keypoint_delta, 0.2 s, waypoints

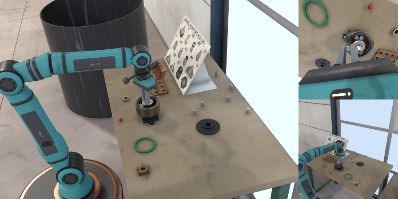R -105 922 1283, 1 100 0, -65 1 76, 14. Base. Camera 1063, -6 59 81, 100 10 0

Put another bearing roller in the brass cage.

R490510511489500511507500489 B500500500
